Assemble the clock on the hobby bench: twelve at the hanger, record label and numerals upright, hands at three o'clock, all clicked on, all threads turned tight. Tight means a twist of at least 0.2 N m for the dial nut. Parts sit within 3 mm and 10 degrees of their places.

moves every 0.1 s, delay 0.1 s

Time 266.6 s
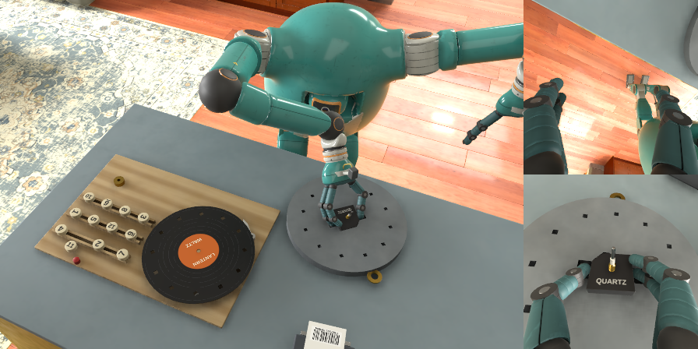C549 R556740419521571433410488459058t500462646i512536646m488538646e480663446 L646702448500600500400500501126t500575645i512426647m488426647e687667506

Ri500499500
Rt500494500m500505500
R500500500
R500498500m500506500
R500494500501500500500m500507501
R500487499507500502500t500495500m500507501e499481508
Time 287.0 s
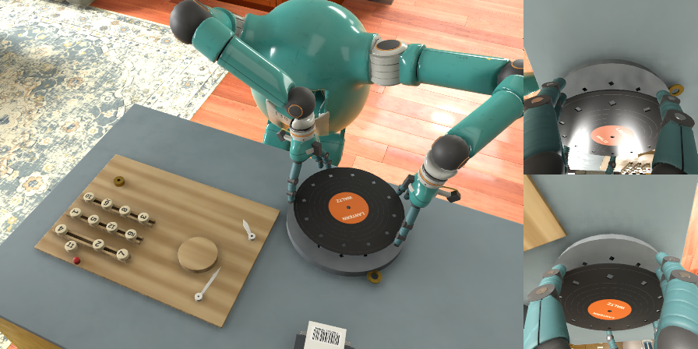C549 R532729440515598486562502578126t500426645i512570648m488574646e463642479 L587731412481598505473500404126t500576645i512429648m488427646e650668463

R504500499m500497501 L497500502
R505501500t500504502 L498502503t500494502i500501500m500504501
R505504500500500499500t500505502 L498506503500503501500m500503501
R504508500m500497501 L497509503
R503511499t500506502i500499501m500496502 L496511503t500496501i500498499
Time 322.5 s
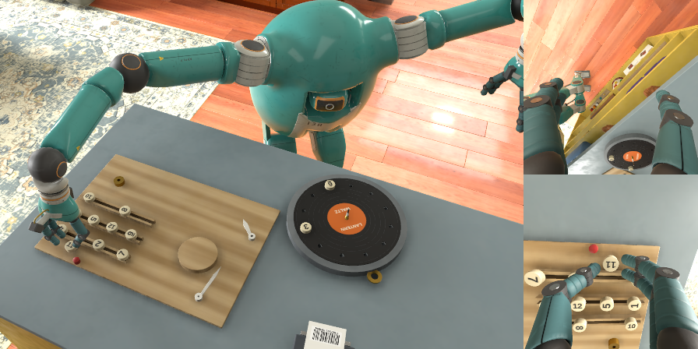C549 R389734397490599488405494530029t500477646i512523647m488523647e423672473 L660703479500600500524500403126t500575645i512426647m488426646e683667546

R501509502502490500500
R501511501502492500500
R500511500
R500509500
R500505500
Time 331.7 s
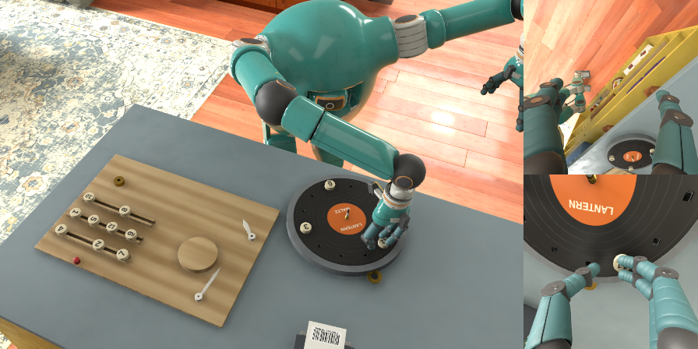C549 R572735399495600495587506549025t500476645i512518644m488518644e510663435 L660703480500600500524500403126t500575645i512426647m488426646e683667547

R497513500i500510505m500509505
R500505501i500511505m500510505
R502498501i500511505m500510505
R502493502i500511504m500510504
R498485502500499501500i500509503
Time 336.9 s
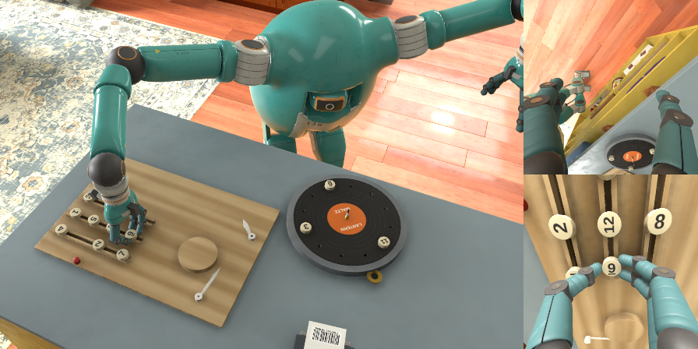C549 R423740405500600500539500592021t500480645i512518647m488518647e420671479 L660703479500600500524500403126t500575645i512426647m488426646e683667546

R500495500t500505498i500495498m500497498
R500487500t500508496i500492497m500494497
R500473500500499499500t500507498i500494498m500496499
R503464500501497499500
R515467502501490500500i500494498m500496499
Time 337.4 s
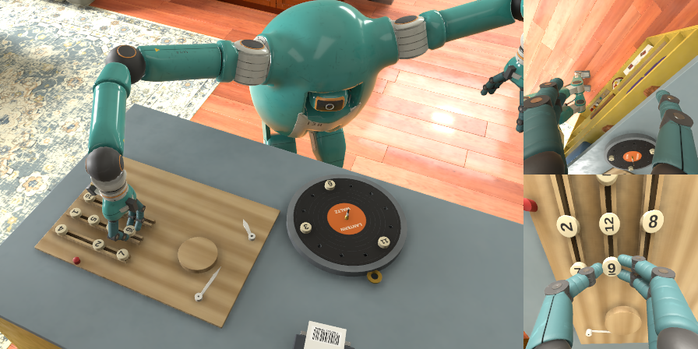C549 R423734405501600500539500592018t500481645i512518646m488516646e420671480 L660703479500600500524500403126t500575645i512426647m488426646e683667546

R529477504500482501500
R544489506500477500500t500507498i500493498m500495499
R556497508500476500500
R563500508500476500500t500508497
R565500509500475500500i500492498m500494498
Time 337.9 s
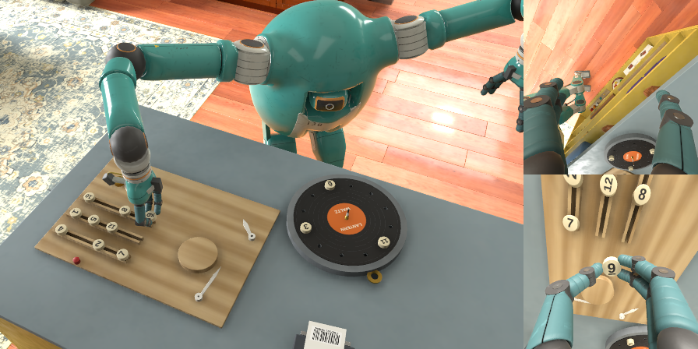C549 R441723408500600500507500600018t500481645i512518646m488516646e420670480 L660703480500600500524500403126t500575645i512426647m488426646e683667546

R566500509501475499500t500509497
R566500509501476499500t500509497i500491497m500493498
R565500509500476499500t500510497e518489475
R565500509500475499500
R565498509500475499500i500491497
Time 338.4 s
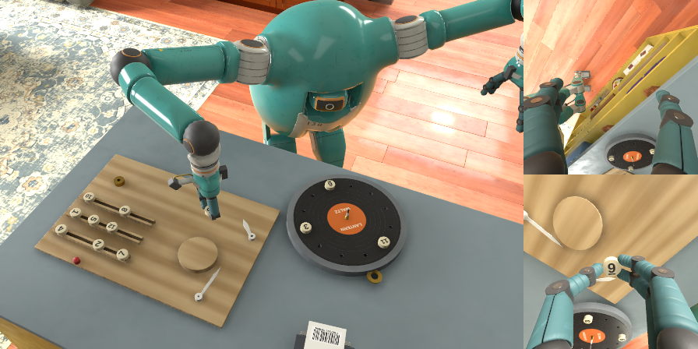C549 R479723413500600500458500591017t500482645i512517647m488516646e429665466 L660703479500600501524501403126t500575645i512426647m488426646e683667546

R565500509501476500500
R565500509500476500500
R565500509500476499500e540488468
R565500509500476499500
R565499509500475499500
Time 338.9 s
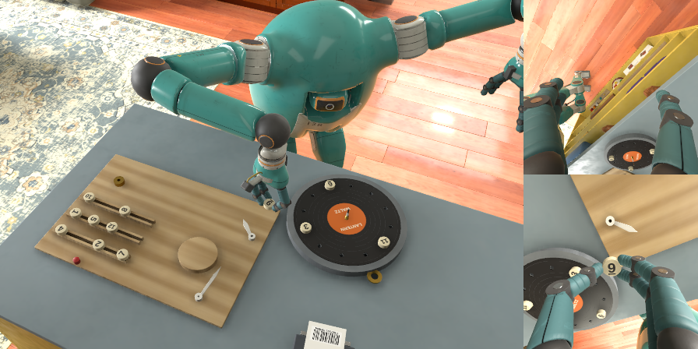C549 R511723418499600500425500566017t500482645i512517647m488516646e445660452 L660703479500600500524500403126t500575645i512426647m488426646e683667546

R565500509500475499500
R565500509500476499500e555495477
R565500509500476500500e558496481
R565499509500476500500e559499485
R565500509500476499500e560502489
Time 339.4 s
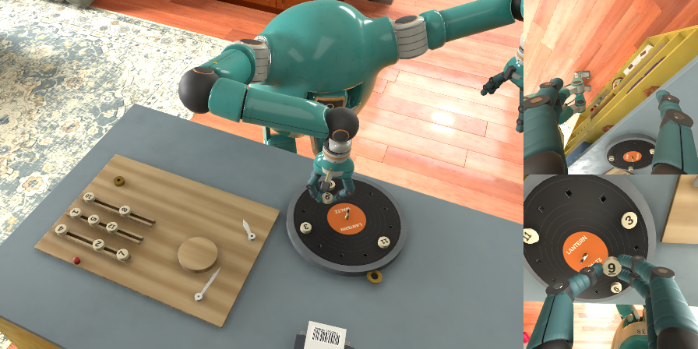C549 R546723423499600500403499526017t500482645i512517647m488516646e474657438 L660703479500600501524500403126t500575645i512426647m488426646e683667546

R564501509500475499500
R558502508499475499500
R548505506499477499500
R531509504500482499500
R516513502500488500500
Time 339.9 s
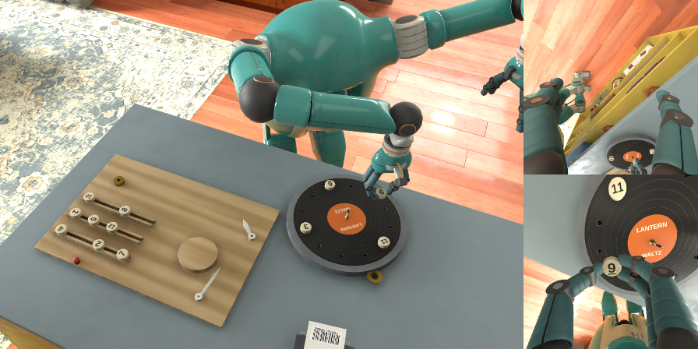C549 R578724427500600500402500481017t500482645i512517647m488516646e504660434 L660703479500600500524500403126t500575645i512426647m488426646e683666546

R506514501
R501515500
R499514500500500499500
R499512500
R500507500
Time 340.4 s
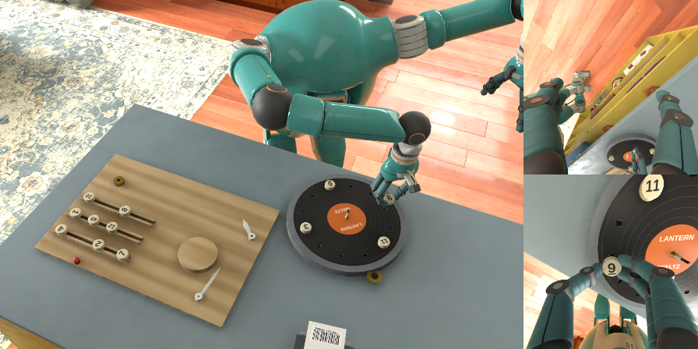C549 R582731428500600500405500470017t500482645i512517647m488516646e508665434 L660703479500600500524500403126t500575645i512426647m488426646e683667547

R500504500
hold
hold
hold
R500503500
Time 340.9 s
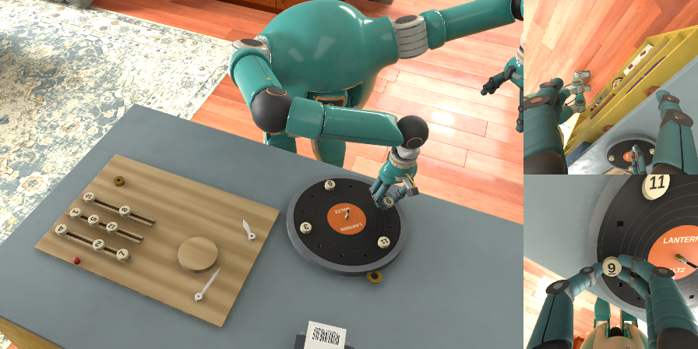C549 R582733428500600500405500470017t500482645i512517647m488516646e508666433 L660703479500600500524500403126t500575645i512426647m488426646e683667547

R500507500499501501500
R500508501
R500507501
R500506500
R500505499
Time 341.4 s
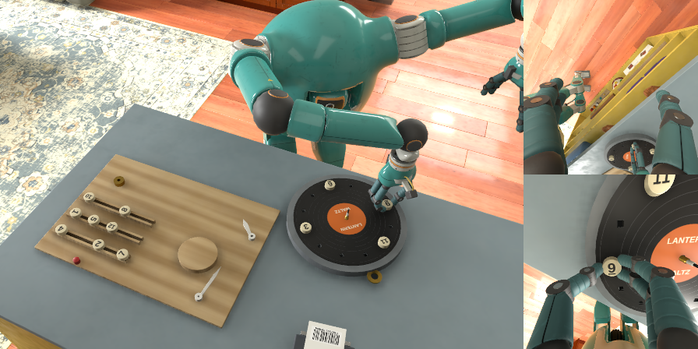C549 R582737428499600499404499471017t500482645i512517647m488516646e509667433 L660703479500600500524500403126t500575645i512426647m488426646e683667547

hold
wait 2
Rt500505498i500495499m500497499
Rt500501500i500499500m500499500
Rt500498500i500501500m500502500
Rt500497500i500503500m500503500
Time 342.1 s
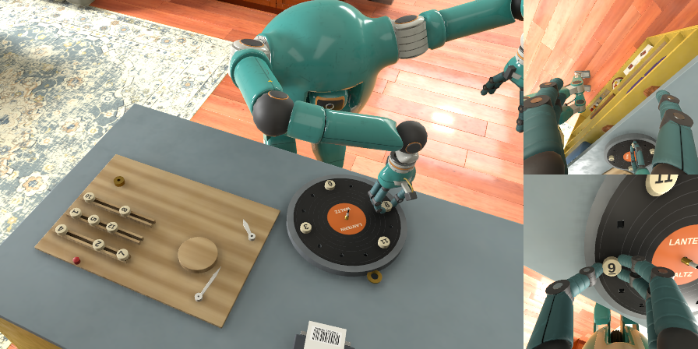C549 R582737428499600499404499471019t500481645i512518647m488517647e509668433 L660703479500600500524500403126t500575645i512426647m488426646e683666547

Rt500496500i500504500m500504500
hold
Rt500499500i500503500
hold
R500497500
R500490500501500498500e497494501
